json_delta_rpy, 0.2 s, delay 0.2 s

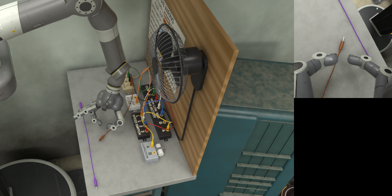R 459 -85 61, -31 -25 -92, -77 64 9, 19, tips 0 -23 158, 30 125 157, 0 20 160, -30 125 157. Base. Camera 222 -960 1211, 30 61 -73, 93 -37 7

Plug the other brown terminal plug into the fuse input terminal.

{"arm": {"position": {"x": -3.1, "y": -4.1, "z": -16.2}, "rotation": {"roll": -0.1, "pitch": 0.0, "yaw": -5.7}, "grip": 0.13}}
